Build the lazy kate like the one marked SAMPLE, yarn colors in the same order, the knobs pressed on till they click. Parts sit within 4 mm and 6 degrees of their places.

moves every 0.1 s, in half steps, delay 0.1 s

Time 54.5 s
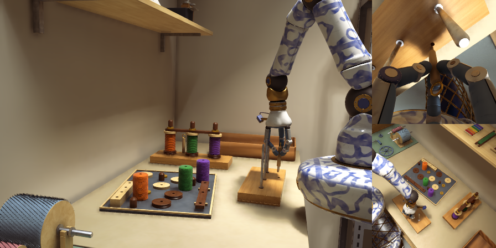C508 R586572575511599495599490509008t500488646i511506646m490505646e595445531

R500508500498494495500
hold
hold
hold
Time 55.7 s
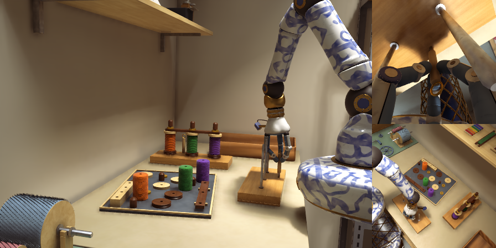C508 R586577575514599494598486513008t500488646i511506646m490505646e590448534

hold
hold
R500508500t501510495i487494493m512492493
R500518500
R500520500
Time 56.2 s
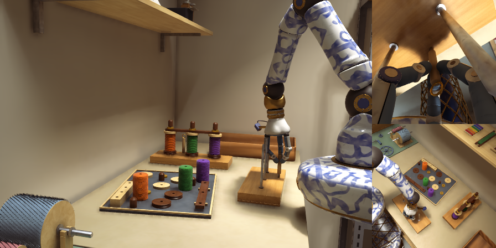C508 R586579575514599494598486513008t500488646i511506646m490505647e589449535

R500516500
R500508500
hold
hold
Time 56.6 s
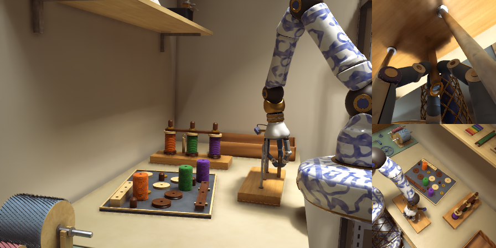C508 R586582575514599494598486513008t500488646i511506646m490505647e588450537

Rt501508496i491495495m510494494
Rt500503499i497498499m503498499
Rt500499500i501500500m499500500
Rt500499500i501501500m499501500
Rt500498499i501501499m499501499
Rt500498499i502501499m498501499
Rt500494500i505503500m494504500
Rt500493500i507504500m492505500
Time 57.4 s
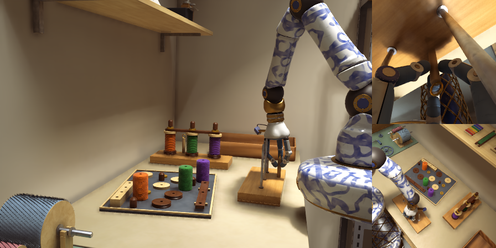C508 R586582575514599494598486513013t500485646i513508646m488506647e588450537

Rt500494501i505503501m494504500
hold
R500496500
R500480500
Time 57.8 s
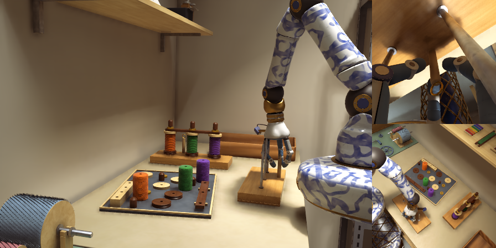C508 R586582575514599494598486513027t500479646i519511646m481510646e588450537

R500458500
R501430498
R501408498
R501398498
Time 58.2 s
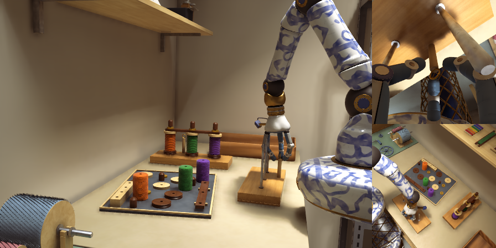C508 R586573575514599495598487513028t500478647i519511647m481510646e592446531

R500398500
R500410500
R500424500
R500446500
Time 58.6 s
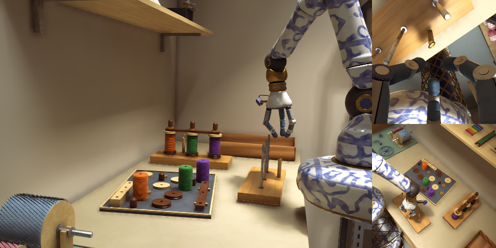C508 R586553575514599495598487513028t500478647i519511647m481510646e604439521

R500464500
R500482500
hold
hold
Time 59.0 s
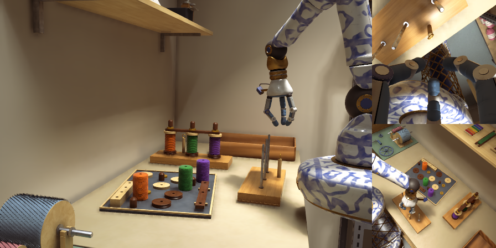C508 R586544575514599495598486513028t500478647i519511647m481510646e609437518

hold
Rt500495500i496498500m497502500
Rt500495499i493496497m495503501
Rt500495500m495503501
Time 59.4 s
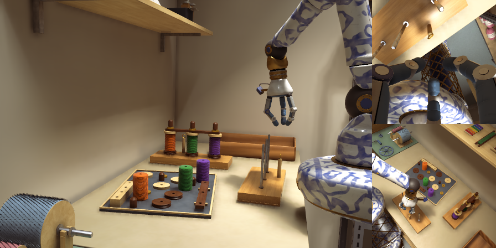C508 R586544575515599495598486513028t500477647i519511647m481511646e609438518

Rt500494500i493496497m495503501
Rt500493501i493496497m495503501
Rt500493500i494496496m495503500
Rt500494500i494496496m495503500
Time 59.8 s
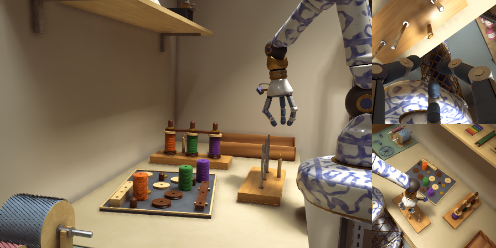C508 R586544575515599495598486513032t500470647i511506644m475514647e609438518

Ri494496496m496503500
Ri494497496m495503500
Ri494497496m495503500
Ri494497495m495503500
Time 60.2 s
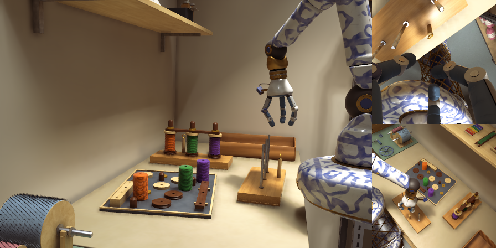C508 R586544575515599495598486513034t500464647i503502639m470517648e609438518

Ri494497495m495503500
R498500499i494497495m495503500
R481506494498496499500i495497495m495503500
R458512486494492499500i495497495m495503500
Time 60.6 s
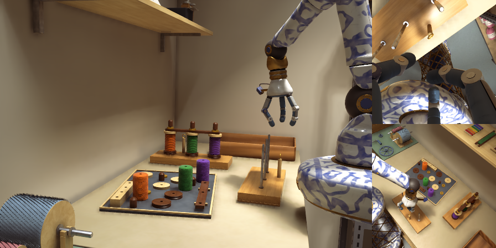C508 R586544575515599495598486513038t500464647i497498633m464521648e609438518

R432520477489488500500i495497495m495503500
R413526469487484499500i495497494m495503499
R402528464487482501500i495497494m495503499
R399530462485482500500i495497494
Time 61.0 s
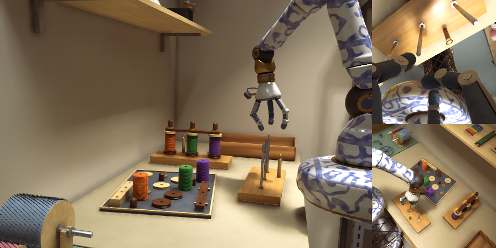C508 R573548571516598490597486522047t500464647i491495628m458524647e600440521

R400530463484482502500i496497494e439532526
R400530463484482502500i496497494
R402528464485482504500i496497494
R399530462485482504500t500501500i496498494
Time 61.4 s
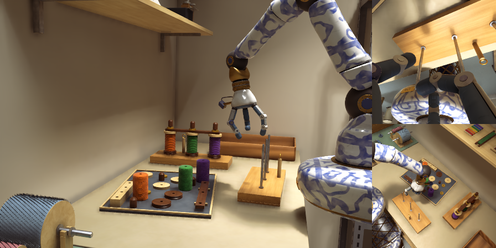C508 R553554563519596481593489536053t500464647i486492621m455526647e586447525

R400530465485484504500t500503499i497499495
R400530465483484504500t500501499i498499496
R402528464483482504500t500499499i499500497
R400528463485482504500i500500497
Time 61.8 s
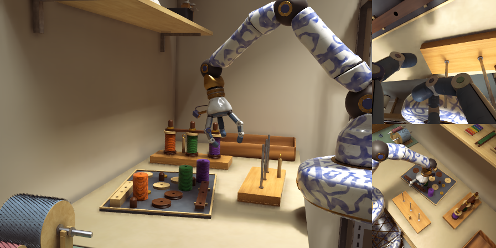C508 R532561555521594473587495548055t500466646i482490615m455526647e572457529

R400530465484484506500
R400530465484484506500t500500499i500500497
R405536467484484506500t500500499i500500497
R410546467484484506500i500500497
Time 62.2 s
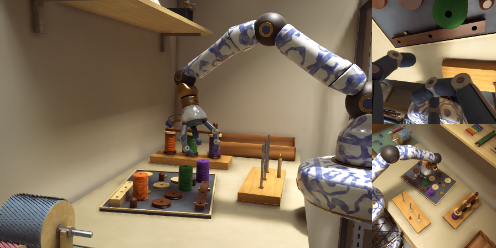C508 R511567547523591465581503559057t500464645i482490611m455526647e560472532

R422564473484484506500i500500497
R437578479486486507500i500500497
R460582487489490506500t500501499i500500497
R480576496493494506500i500500497
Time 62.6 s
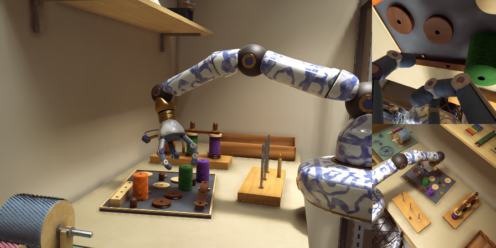C508 R495580540524587457573512567057t500464644i482490607m455526647e549496535

R491556500496496505500i500500497
R497536503t500501499i500500497
R499518502499500502500t500501499i500500497
Rt500501499i500500497
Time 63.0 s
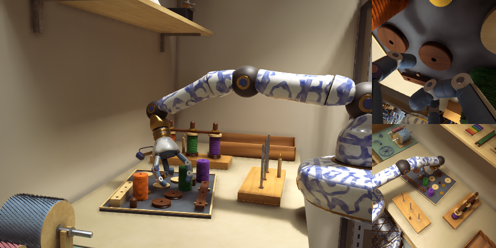C508 R492592539524586455570517569056t500465643i482490604m455526647e546509537

Rt500502499i500500497
Ri500500497
Rt500494500
Ri500500498
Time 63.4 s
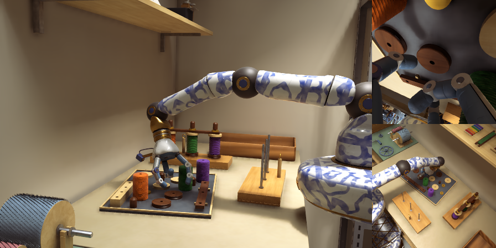C508 R492593539524586455570517569054t500467642i482490601m455526647e547509537

hold
Rt500494500
Rt500494500
Rt500494500
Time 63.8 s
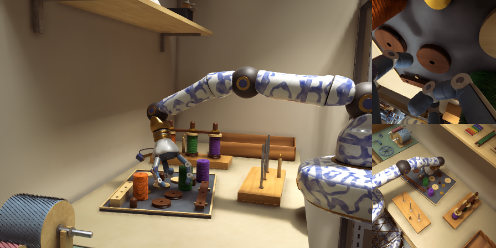C508 R492593539524586455570517569059t500460642i482490599m455526647e547509537

Rt500494500
Rt500495499
Rt500496499
Rt500496499
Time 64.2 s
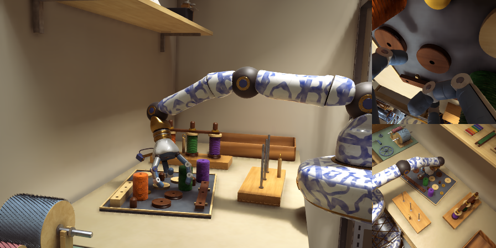C508 R492593539524586455570517569064t500453642i482490599m455526647e547509537

Rt500497499
hold
hold
R500512500t500500499
R500524500501500498500
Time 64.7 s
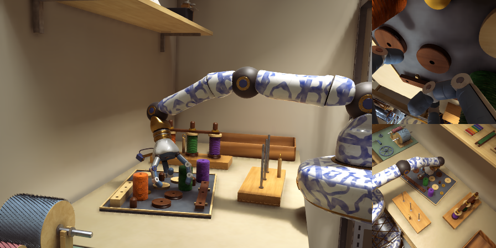C508 R492593539524586455570517569067t500449641i482490599m455526647e547509537

R499532502t500501500
R499534502501498498500t500501500
R499528502501498498500
R500520500
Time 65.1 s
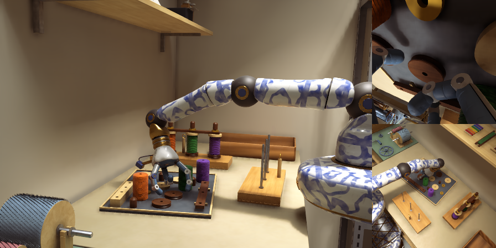C508 R492600540525586455570516570066t500450640i482490599m455526647e546516537

R500510500
hold
Rt500500499
Rt500499499
Rt500496500m508496500
Rt500506500
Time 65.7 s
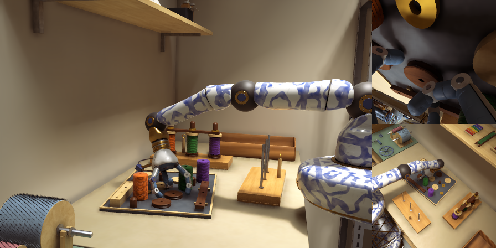C508 R492601540526586455570516570066t500450639i482490599m455526647e546520537

Rt500513500m508496500
Rm507496500
Rm506496500
Rm506496500
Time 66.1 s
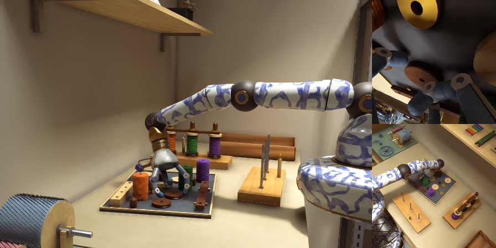C508 R492601539525586455570516570055t500457640i482490599m463522647e546519537

Rm506496500
Rm506496500
Rm507496499
Rm507495499
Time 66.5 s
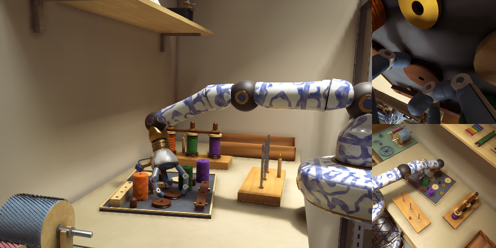C508 R492601540525586455570516570051t500458640i482490599m468519647e546519537

Rm508494498
hold
Rm509494498
R502500501
R502484501
R504462502
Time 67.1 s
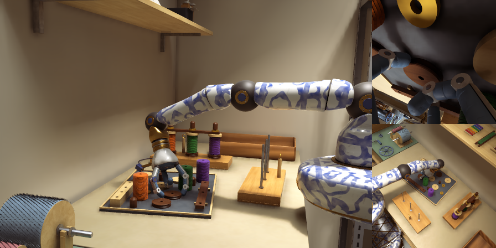C508 R492601540526586455570515570049t500458640i482490599m470518647e546518537

R514434502
R530416502
R544408504
R556408507
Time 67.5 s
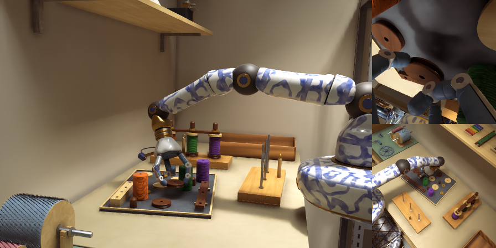C508 R495589540525586455570516570049t500458640i482490599m472519647e547504537

R568414508
R577422508499500497500
R586434509
R591446511502502496500
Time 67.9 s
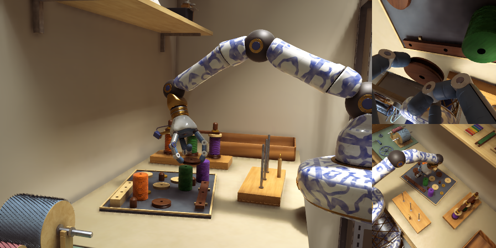C508 R508571541525586456570516570049t500458640i482490599m472519647e556479536

R597456512
R602462512
R604468513500500496500
R604470513
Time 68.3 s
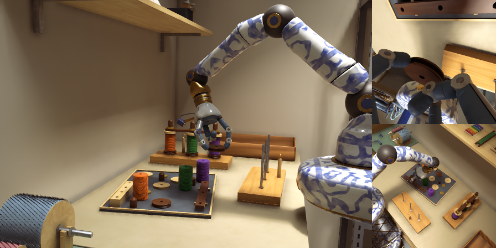C508 R528562544525586456571515569049t500458640i482490599m472519647e569462533

R602470512
R599472513500500496500
R589476511
R575478509
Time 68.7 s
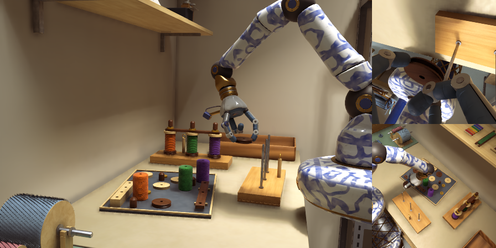C508 R550556546526586456571513569049t500458640i482490599m472519647e582451531

R554484506
R535490504499500497500
R516496503
hold
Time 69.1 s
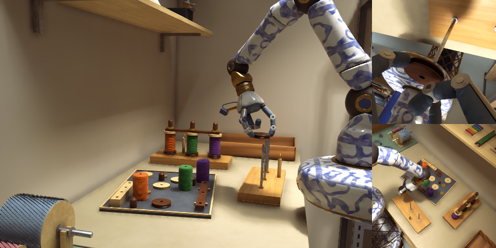C508 R562552547527585456572513569049t500458640i482490599m472519647e589447529

hold
hold
R502508501e502502510
R506518501500502500500
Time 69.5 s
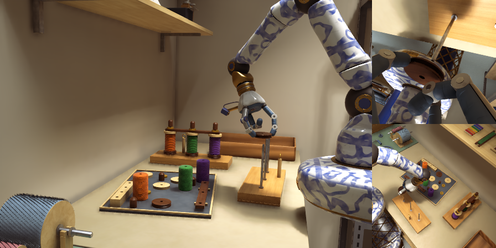C508 R562552548528585455572513569049t500458640i482490599m472519647e589447529

R506524501
R504522500500502500500
R503518499
R502514501
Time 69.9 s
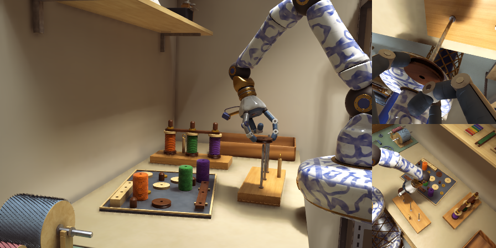C508 R564556547527585455573513568049t500458640i482490599m472519647e588448532

R500512500499500502500
R500510500
hold
hold
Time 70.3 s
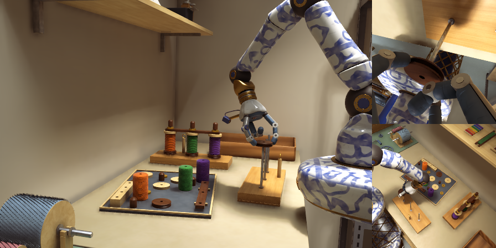C508 R564559547527585455573513567049t500458640i482490599m472519647e587449533

hold
R500516500
R500536500
R500552500
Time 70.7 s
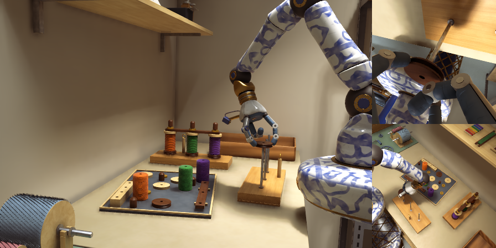C508 R564560547526585455573513567049t500458640i482490599m472519647e586449533

R499560502
R500564500
R500564500
R500564500
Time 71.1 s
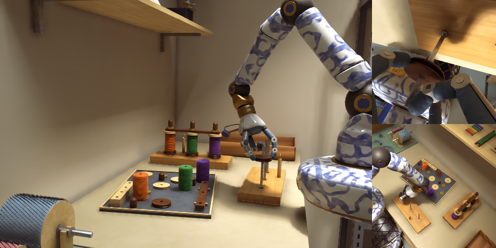C508 R564573548527585454573513567049t500458640i482490599m472519647e580455538

R501564503
R501562503
R500556500
R500544500
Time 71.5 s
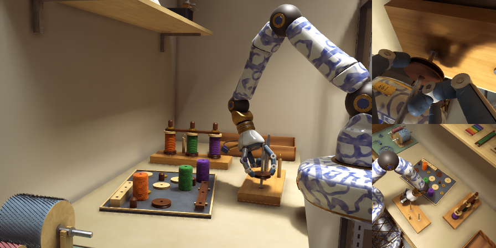C508 R564588548527585454573514568049t500458640i482490599m472519647e573465544

R500528500
R500514500
hold
hold
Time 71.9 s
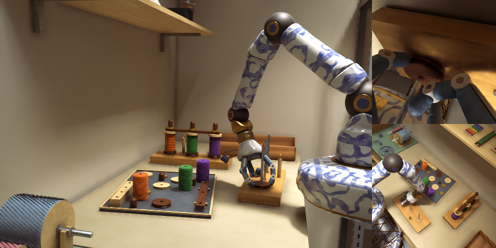C508 R564593547527585454573514567049t500458640i482490599m472519647e571468546

hold
Rt500486502m493504501
Rt500484502m491505501
Rt500484502
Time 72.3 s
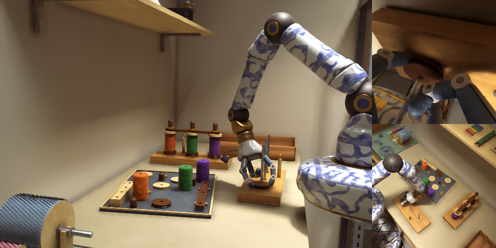C508 R564593548526585455573514568053t500452641i482490599m470520647e571468546

Rt500494500m492504500
Rt500502500m493503499
Rt500505500m493502499
Rm494502499
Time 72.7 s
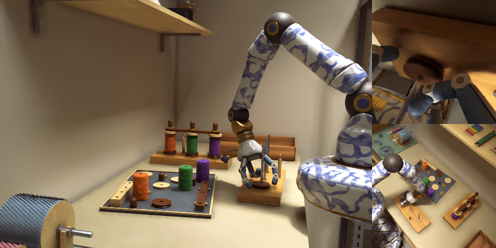C508 R564593547526585455573514568067t500443642i482490599m460525648e571468546

hold
Rt500501499
Rt500500499
Rm499500500
Rt500500499
R500496500t500501499
R500478500
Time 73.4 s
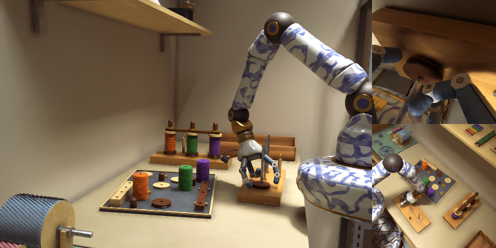C508 R564593547526585455573514568068t500446641i482490599m455526647e571468546

R498454499t500502500
R487426494t500502500
R476408490
R466400483t500501499
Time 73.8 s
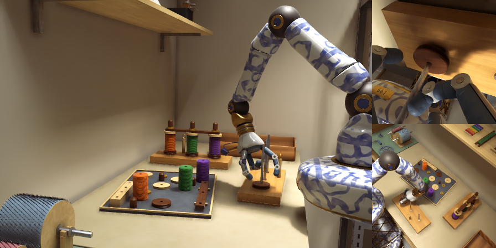C508 R563584547526585455573514568067t500448641i482490599m455526647e575462542

R460398481t500501499
R453398477499498502500
R450404476498492504500
R446422474500482509500
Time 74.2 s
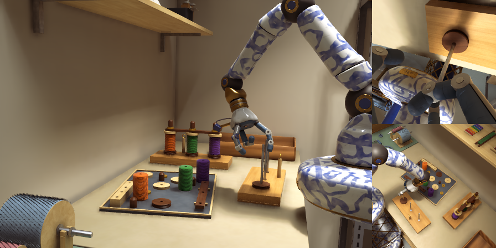C508 R555563544526586456572514568066t500450640i482490599m455526647e581452532

R446446474503474514500
R450470476504470517500
R455488478504468517500
R460500482504466515500
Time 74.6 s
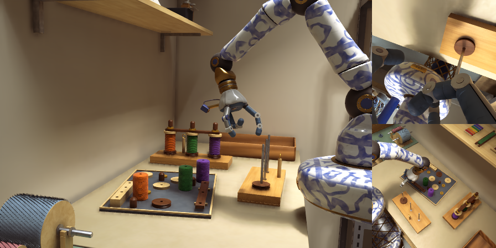C508 R544551539525589462558518579066t500450640i482490599m455526647e584448526

R464506482504466515500
R466510483506466516500
R468514484507466514500
R467518486505466513500
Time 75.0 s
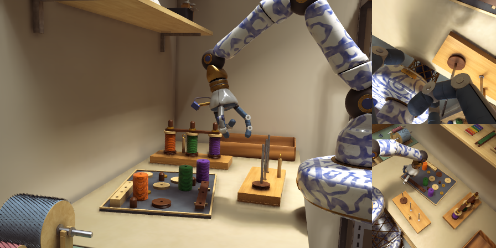C508 R535552535523593472531520593066t500450640i482490599m455526647e581449523

R470520485506466511500
R471520485506466511500
R471522485508466512500
R470522485507466510500e486508498
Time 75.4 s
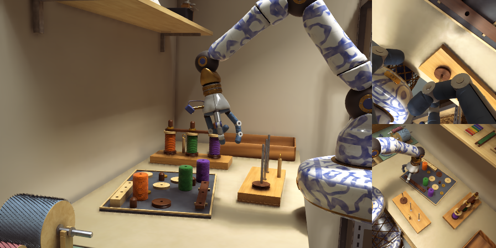C508 R529557532521596481506518598066t500450640i482490599m455526647e578450521

R471522485508464508500
R471522487508464508500
R471522485508466508500
R471522485508466508500
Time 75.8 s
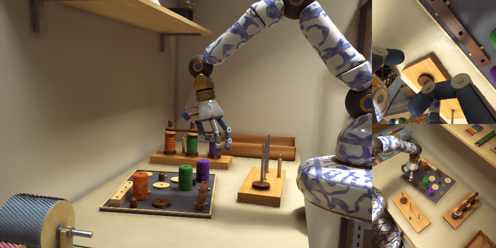C508 R523561530520598491482513598066t500450640i482490599m455526647e575452520

R471524485508464506500
R471524485509464504500
R471524485507464503500
R471522487507464503500
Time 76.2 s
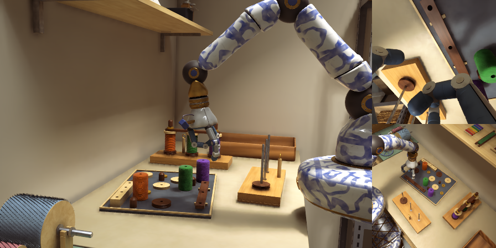C508 R517566527517598501457507590066t500450640i482490599m455526647e571455518

R471522485508464501500
R471522485508466501500
R471522485509464500500
R471522487509464500500
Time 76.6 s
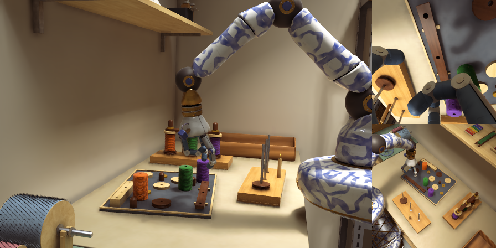C508 R511571524515598510435502576066t500450640i482490599m455526647e566459515

R471524485509464500500
R471524485510466498500
R471522485511466496500
R471524485511464496500
